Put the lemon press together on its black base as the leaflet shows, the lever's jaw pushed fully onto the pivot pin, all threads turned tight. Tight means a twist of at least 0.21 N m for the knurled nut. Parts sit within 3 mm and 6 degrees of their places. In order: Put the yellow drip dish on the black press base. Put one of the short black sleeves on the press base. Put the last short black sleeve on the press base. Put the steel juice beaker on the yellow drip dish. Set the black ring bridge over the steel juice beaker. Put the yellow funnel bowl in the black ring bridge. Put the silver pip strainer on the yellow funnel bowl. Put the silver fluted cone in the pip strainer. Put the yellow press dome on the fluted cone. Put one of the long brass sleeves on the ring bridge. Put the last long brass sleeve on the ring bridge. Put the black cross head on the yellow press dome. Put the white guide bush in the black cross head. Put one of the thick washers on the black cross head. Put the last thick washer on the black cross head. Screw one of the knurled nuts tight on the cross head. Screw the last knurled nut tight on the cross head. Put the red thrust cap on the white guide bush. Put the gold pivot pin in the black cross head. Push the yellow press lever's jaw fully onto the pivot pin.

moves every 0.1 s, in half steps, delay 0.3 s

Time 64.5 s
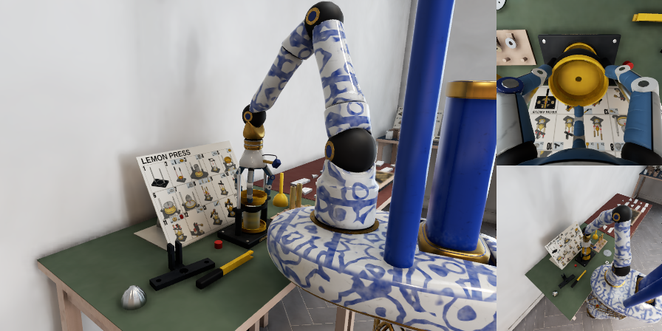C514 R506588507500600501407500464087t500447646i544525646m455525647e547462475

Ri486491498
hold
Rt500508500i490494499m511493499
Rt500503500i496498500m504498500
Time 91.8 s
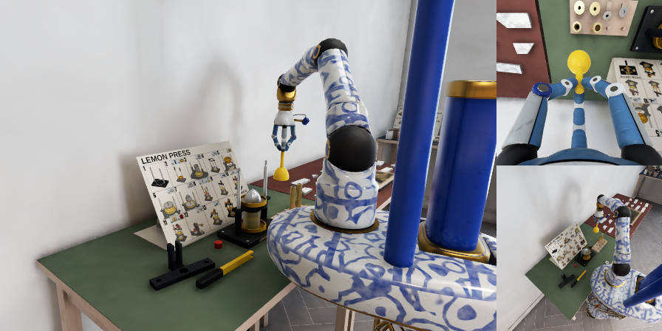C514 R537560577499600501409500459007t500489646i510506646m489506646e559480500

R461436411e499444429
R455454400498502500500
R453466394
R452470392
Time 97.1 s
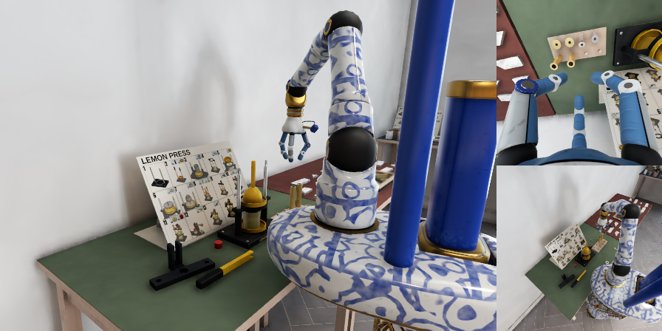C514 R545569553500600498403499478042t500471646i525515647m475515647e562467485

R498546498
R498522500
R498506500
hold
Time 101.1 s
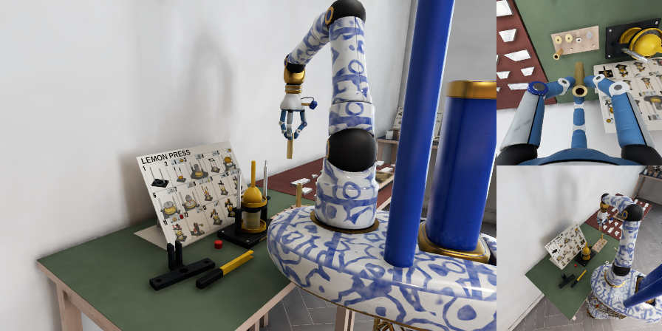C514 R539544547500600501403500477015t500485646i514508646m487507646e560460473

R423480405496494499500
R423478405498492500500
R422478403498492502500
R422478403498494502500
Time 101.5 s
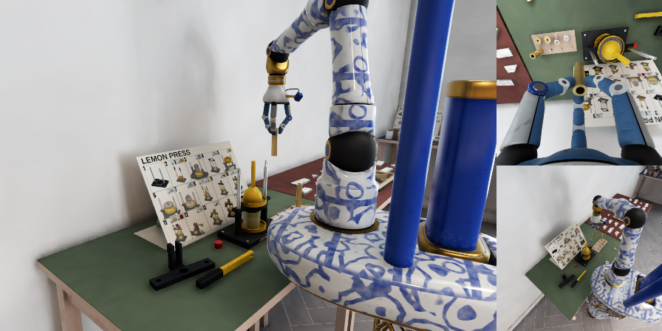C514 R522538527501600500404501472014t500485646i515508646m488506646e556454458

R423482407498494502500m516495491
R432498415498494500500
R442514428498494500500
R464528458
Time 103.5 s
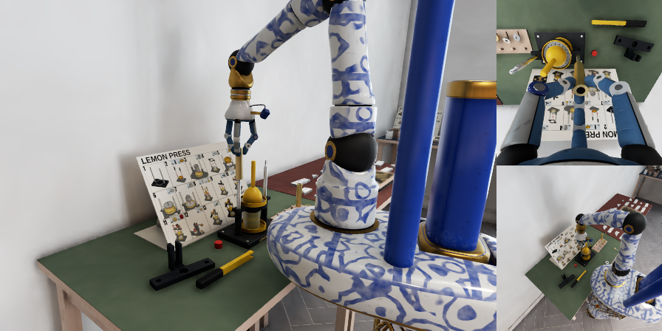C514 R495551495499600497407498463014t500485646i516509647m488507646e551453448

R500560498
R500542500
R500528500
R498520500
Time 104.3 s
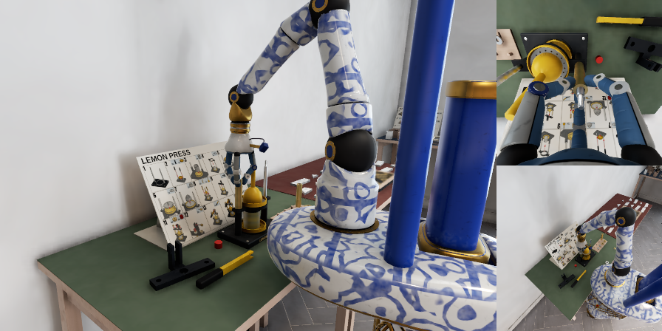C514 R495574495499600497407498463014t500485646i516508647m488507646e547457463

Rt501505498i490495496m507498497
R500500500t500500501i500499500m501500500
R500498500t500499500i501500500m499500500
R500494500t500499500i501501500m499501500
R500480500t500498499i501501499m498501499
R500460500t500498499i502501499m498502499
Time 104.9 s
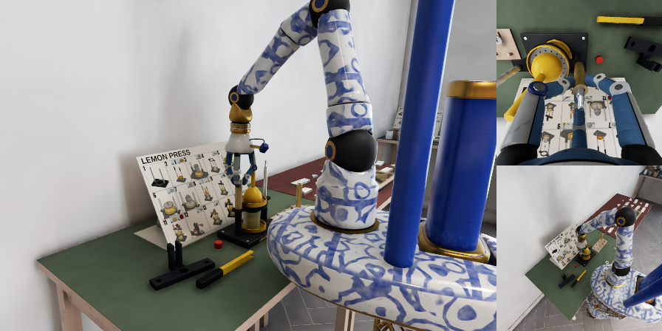C514 R495573495499600497407498463016t500484646i516509647m488507647e547457463

R505434505t500491500i506504500m491505500
R514416516t500489500i508505500m489507500
R534424540i506504500
R553446565500498498500t500496500i503502500m495503500
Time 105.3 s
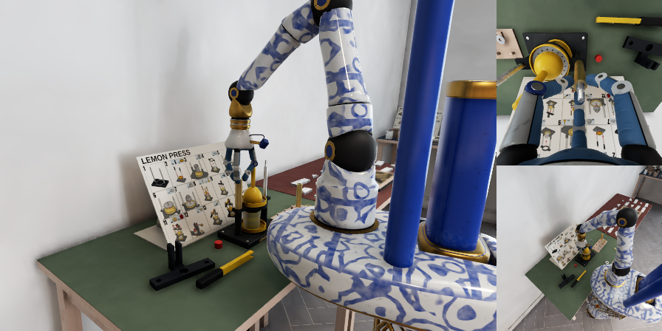C514 R495569495499600497407498463020t500482646i518510647m486508646e548455460

R565478581
R570502587
R574516588502498500500
R574518588
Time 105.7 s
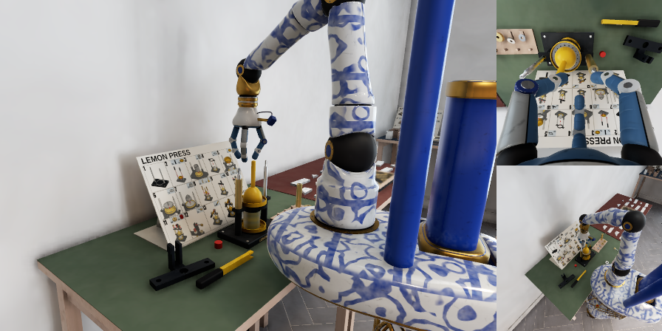C514 R502554503499600498407498463041t500471646i525514647m476515646e552453452

R572518588502498498500
R572518588e523520560
R572520588502498498500
R572518588
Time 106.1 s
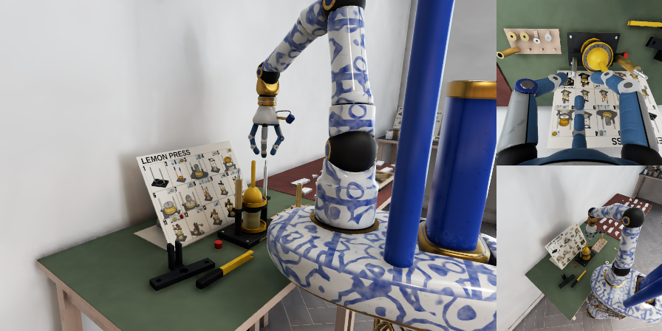C514 R518556522499600498408498462042t500471646i526514647m475515646e555455461

R572518588
R572520588504498499500
R570528587
R566538583
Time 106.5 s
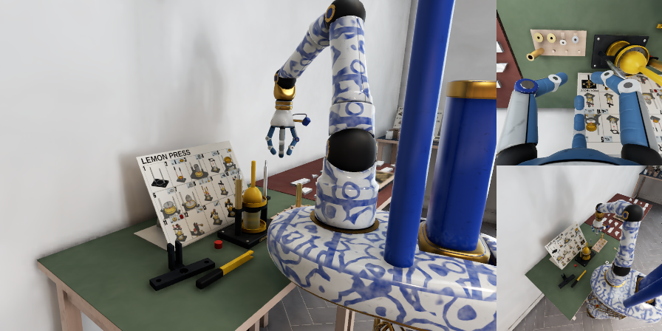C514 R533560541499600498408499460042t500471646i526514647m475515646e560460474

R554562569502498500500
R541584551
R522592530
R506588513
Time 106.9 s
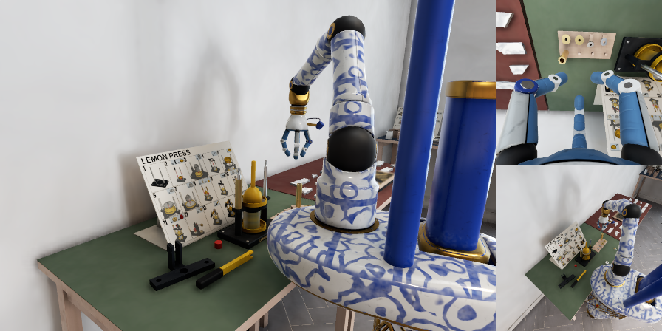C514 R549566559500600499409499459042t500471646i526514647m475515646e566469488

R500568502
R500544500
R498522500
hold
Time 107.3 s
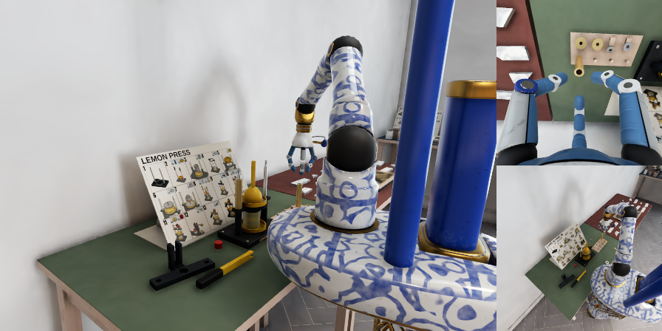C514 R555585567499600499409499459042t500471646i526514647m475515646e569479499

hold
hold
hold
R498518500t500504500i495498500m503498500
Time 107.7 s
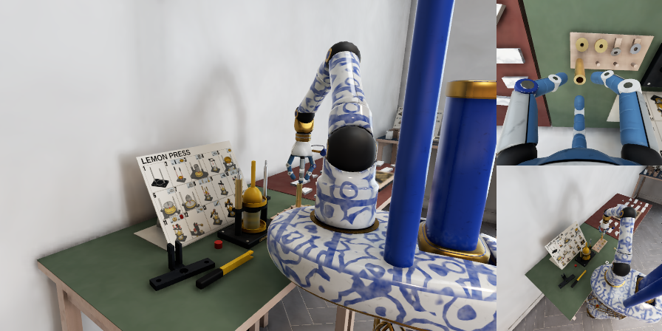C514 R555591567500600499409499459042t500471646i526514647m475515646e568482501

R498536498502500498500
R498540500t500504501i495498500
R500532500t500504501i495497500m503498501
R500520500t500505500i496497500m503498501
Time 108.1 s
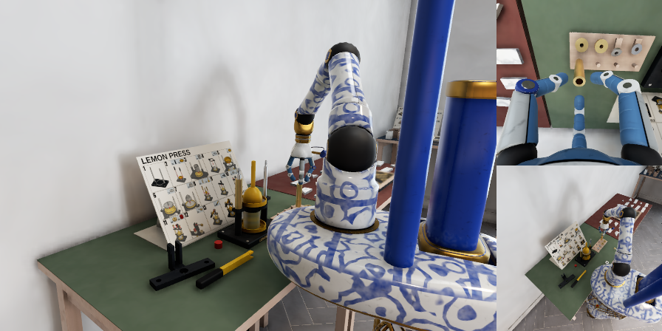C514 R554594566500600500409500459038t500473646i523513647m476514646e568482501

Rt500506500i495497500m504498500
Rt500506500i495497500m505497500
Rt500505500i495497500m505497500
Rt500506500i495497500m505497500
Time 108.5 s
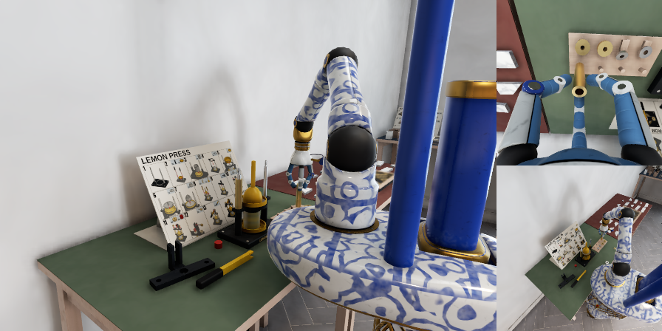C514 R554599566500600500409500459027t500479647i518510647m480512647e568485504

Rt500501500i499500500m505497500
Rt500504498i495497497m504497498
Rt500509495i489493493m510494494
Rt500511495i487492493m512493493
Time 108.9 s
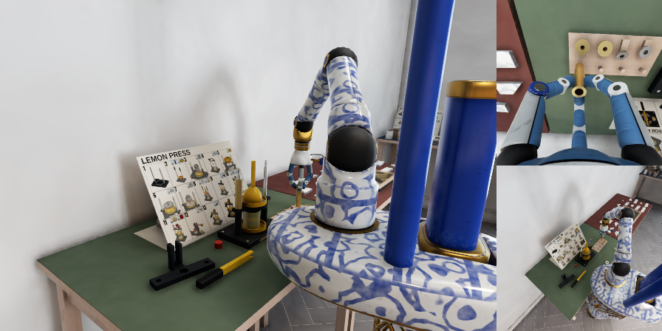C514 R554599566500600500409500459018t500484648i514509648m484509647e568485504

hold
R500496500
R500482500
R500466500
R500460500
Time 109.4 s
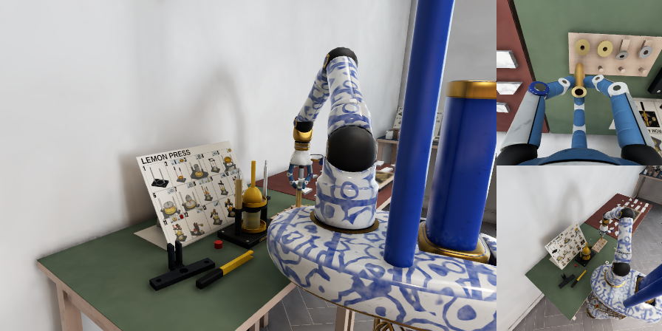C514 R554599566500600500409500459016t500485647i513508647m485509647e568485504

R500464500t500510495i488491493m512493493
R500478500t500512494i486490491m514492492
Rt500513493i484489490m515491491
Rm515491491
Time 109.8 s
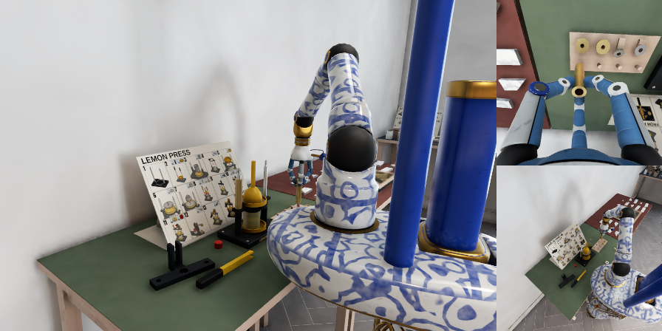C514 R554594566500600501409500459016t500485647i513508647m485509647e568483502

hold
R500494500
R498478498
R497456495
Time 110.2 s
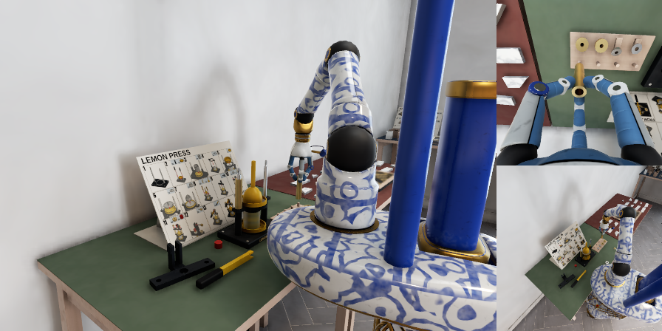C514 R554591566500600500409500459015t500485646i513508647m486509646e568481501

R486430484
R475412468498502500500e495452453
R459410449
R447416435498502500500
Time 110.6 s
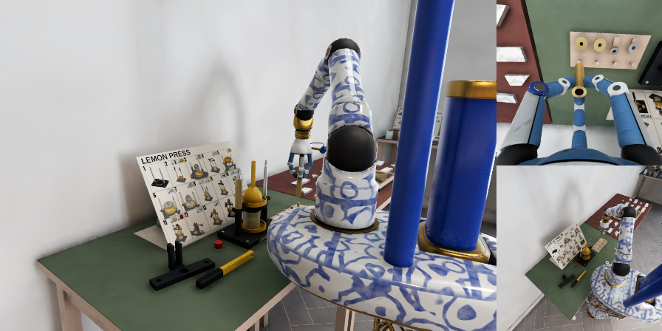C514 R554587566500600501409501459015t500485646i513508647m486509646e568479499

R438422426498502500500
R437426422498502500500
R437428422498502500500
R437426422498502500500
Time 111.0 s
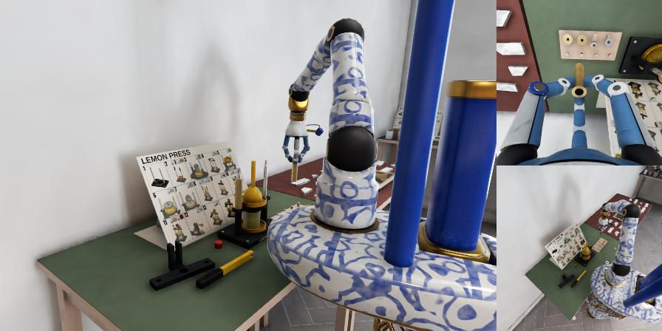C514 R546568556501600500408501460015t500485646i513508647m486509646e565467486

R435426421498504500500
R437428424
R442434428496502499500
R449444438
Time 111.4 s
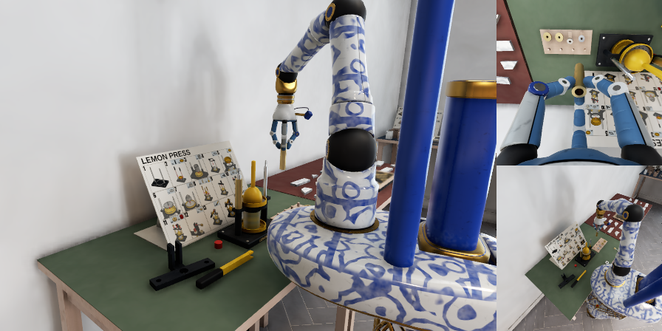C514 R532552540501600500408501461015t500485646i513508647m486509646e559458469

R464474458
R481502477
R493510493
hold
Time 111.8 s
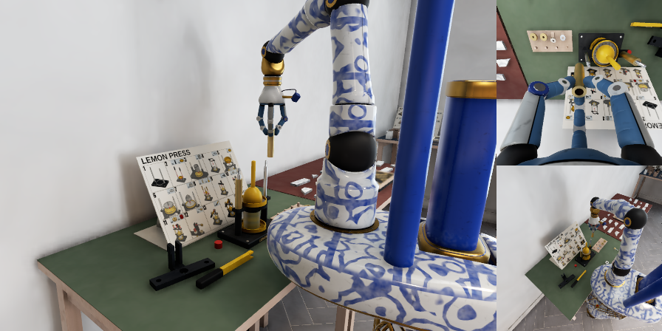C514 R520538524502600500407502463015t500485646i513508647m486509646e556453455

hold
hold
hold
R500512500
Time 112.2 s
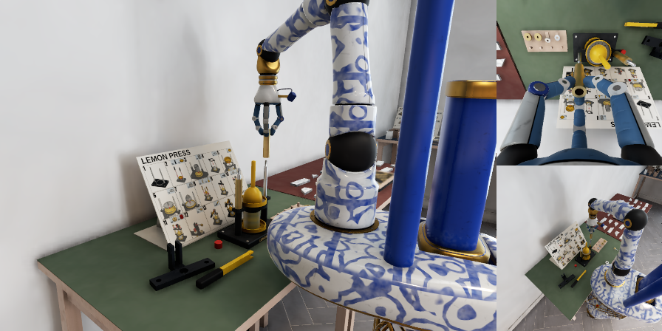C514 R517539521502600499407501463015t500485646i513508647m486509646e555453454

R500524498498502502500i484488490
R500530500
R500530500500500500500
R500532500
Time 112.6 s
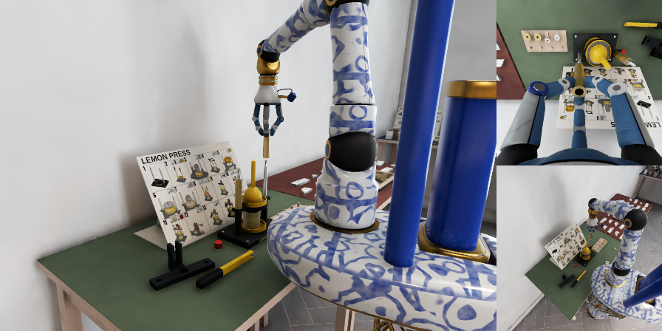C514 R517540521502600499407501463015t500485646i513508647m486509646e555453454

R500536500
R500552500
R500566500
R500576500
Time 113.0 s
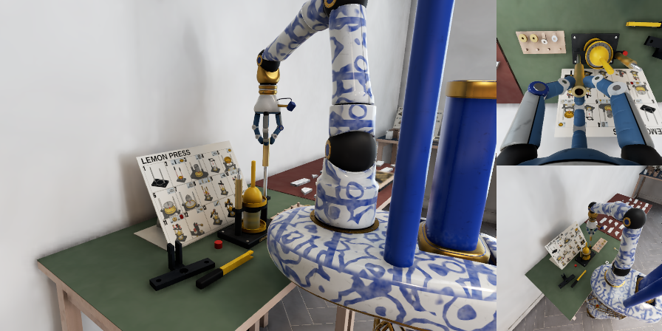C514 R517547521501600498407500464015t500485646i513507647m486509646e555454457

R500578498m514490492e502516543
R500562498
R500542500
R500530500
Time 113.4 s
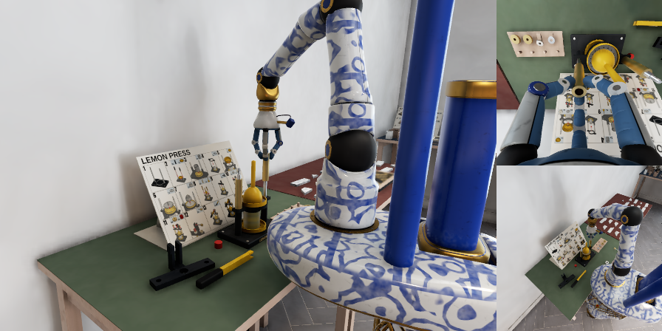C514 R517561521501600498407500464015t500484646i513507647m486509646e554456464

R500522500
R500512500
Ri486489491m511489492
hold
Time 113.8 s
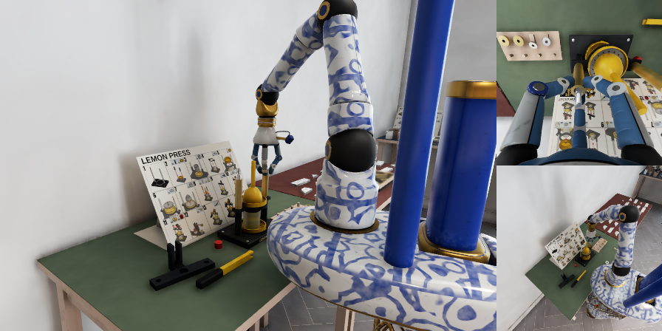C514 R517572521501600498407500464015t500484647i512507646m487509646e554459471

R502504500
hold
Rt500511495i490491494m508491495
Rt500504498i496497498m503497498
R500502500t500499500i501500500m499500500
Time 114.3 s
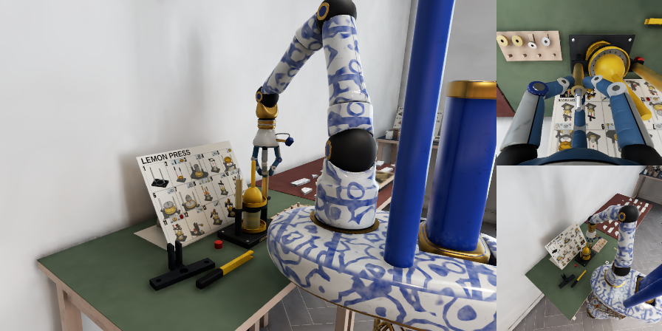C514 R517573521501600498407500464016t500483647i513507646m486509646e554459471

Rt500499500i501501500m499500500
R500496500t500498500i501501500m499501500
R500478500t500498500i502501500m498501500
R498454498t500495500i506503500m495503500
R490428484500496500500t500490500i511506500m490505501
R477416466500490500500t500486500i514508500m485507501
R455434438500480500500t500484500i516509500m483508501
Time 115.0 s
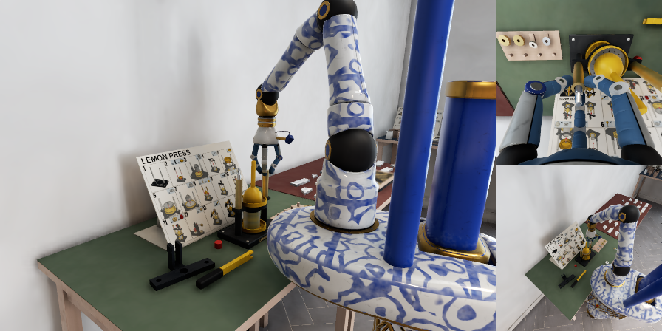C514 R517570521501600498407500464021t500480647i515509647m485511646e554459470

R438462416500472500500t500483500i516509500m483509500
R430488404500470500500t500486500i513507500m487507500
R426502402498468502500m493504500
R426510402498468502500
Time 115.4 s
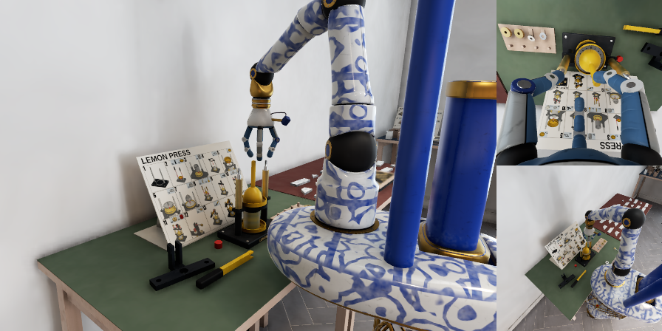C514 R510555511501600499411501454057t500463647i531518647m468519647e554454457

R424512399500468502500i502501500
R424510399500468502500
R426510400498468502500
R426510402498468502500
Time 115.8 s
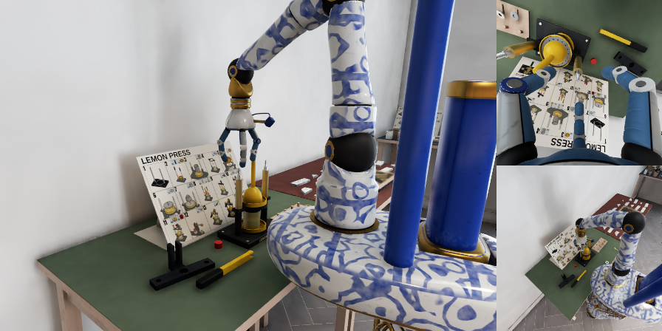C514 R494556490501600500425501434079t500452647i541523647m459524647e551453449

R424510399498468502500e465512533
R424514399500468502500
R428522404500470502500
R434546415498474502500
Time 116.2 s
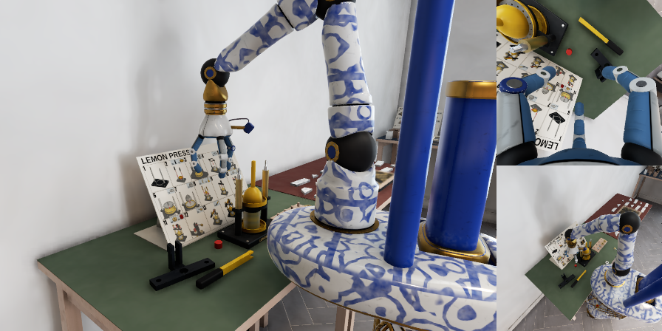C514 R478558469501600500442500418079t500452647i541524647m459524647e547454450

R446574431498478502500
R466600458500486502500
R487616482500494502500
R497616495
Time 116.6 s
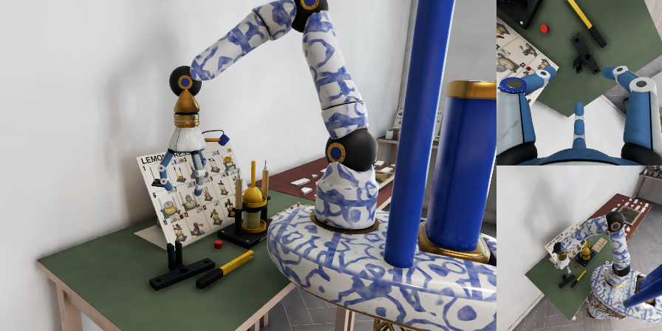C514 R463566449501600500461500408079t500452647i541524647m459524647e534459458

R498606500
R502580502
R502550502
R502524502
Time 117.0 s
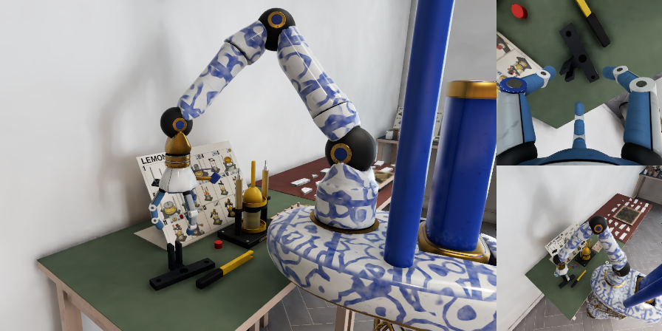C514 R460590445501600500466500406079t500452647i541524647m459524647e516469464

R500508500
hold
hold
hold
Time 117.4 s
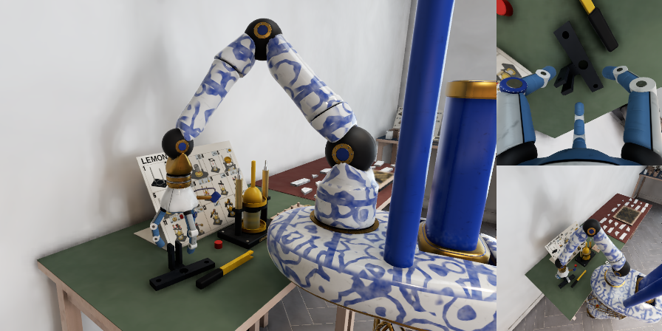C514 R460599445500600500465500406079t500452647i541524647m459524647e509474465

R502516500t500505500i496498500m504497500
R502534500
R500550500t500505500i496498500m504497500
R500560498t500505500i496498500m505498500
R502560498t500506500i496497500m505498500
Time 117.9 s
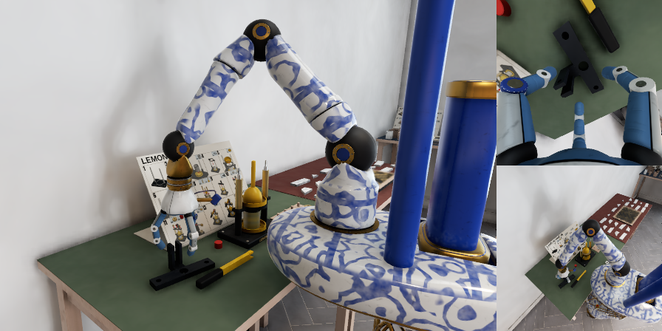C514 R460602445500600500465500406075t500454647i540523647m460523647e508475464

R502552500t500506500i496497500m505497500
R500540500t500506500i495497500m505497500
R500528500t500506500i495498500m505497500
R500514500t500506500i495498500m505497500
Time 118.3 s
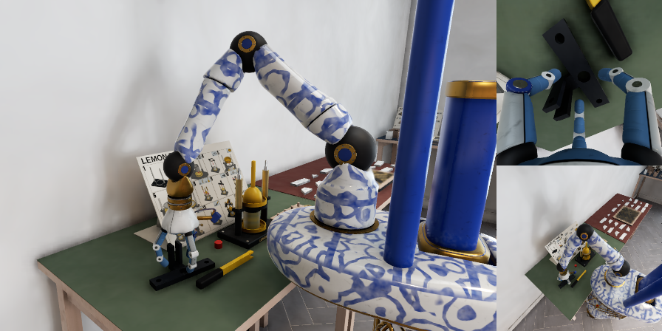C514 R460614445500600500465500406063t500461647i535520647m466520647e501482464

Rt500506500i495497500m505497500
Rt500506500m505497500
Rt500507500i495497500m505497500
R500502500t500507499i500500499m505497499
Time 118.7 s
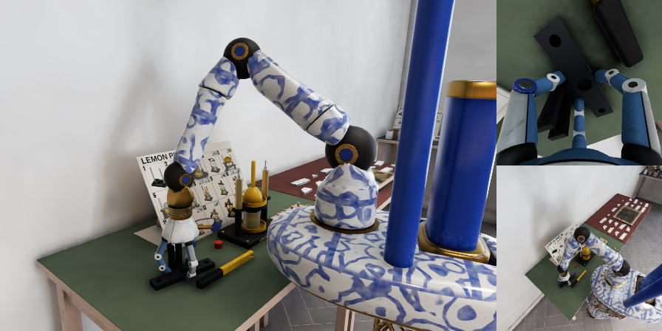C514 R460619445500600500465500406050t500468647i531518647m471516647e497486463

Rt500508499m501500500
Rt500508499
Rt500507499i500499500m499501500
Rt500506497i492495498m508496497
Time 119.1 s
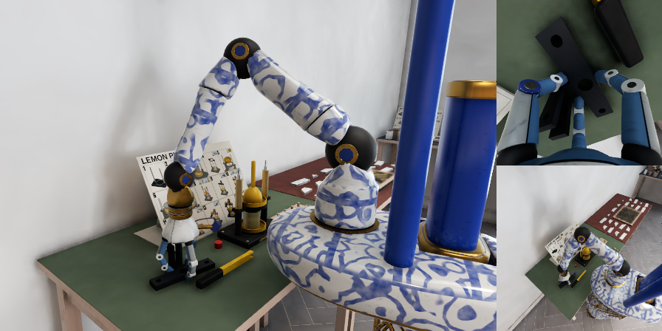C514 R460619445500600500465500406044t500473648i530518647m476513647e497486463

Rt500515493i478487492m521488490
Rt500524487i467480483m531482481
Rt500526486i465480481m531482480
Rm530483480
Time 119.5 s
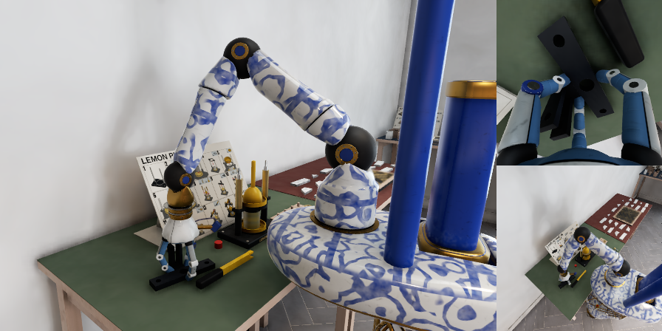C514 R460619445500600500465500406041t500477647i531519646m478513646e497486462

Ri466480482
Rt500522488i469482484m528485483
Rt500517492i476486490m522489489
R500498500i475485489
R500486500
R500474500
R502470500t500520491i472483487m525487486
R502470500t500522489i469481485m528485483
